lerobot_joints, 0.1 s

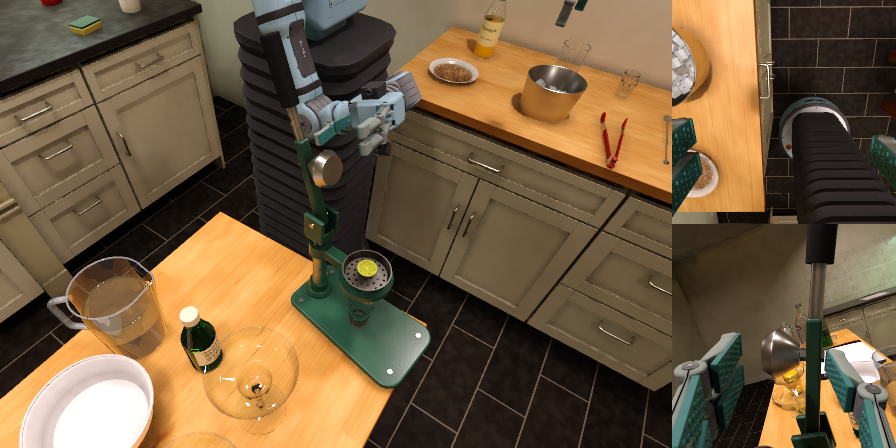R joints 21 4 110 -90 -83 70, 383 -458 332, 6 -99 14, -94 -11 -33, 64. L joints 101 0 13 0 -114 0, 551 212 354, 0 0 -100, 0 -100 0, 120. Torso joints 490. Camera 644 -900 702, -34 58 -74, 83 56 5
{"right_j1.pos": 20.6, "right_j2.pos": 4.5, "right_j3.pos": 109.8, "right_j4.pos": -89.7, "right_j5.pos": -83.4, "right_j6.pos": 69.5, "right_grip.pos": 53, "left_j1.pos": 101.3, "left_j2.pos": 0.0, "left_j3.pos": 12.7, "left_j4.pos": 0.0, "left_j5.pos": -114.1, "left_j6.pos": 0.0, "left_grip.pos": 100, "t1.pos": 490.1}

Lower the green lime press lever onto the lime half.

{"right_j1.pos": 16.5, "right_j2.pos": 7.7, "right_j3.pos": 111.8, "right_j4.pos": -95.4, "right_j5.pos": -80.2, "right_j6.pos": 73.5, "right_grip.pos": 53, "left_j1.pos": 101.2, "left_j2.pos": 0.0, "left_j3.pos": 12.8, "left_j4.pos": 0.0, "left_j5.pos": -114.2, "left_j6.pos": 0.0, "left_grip.pos": 100, "t1.pos": 490.1}
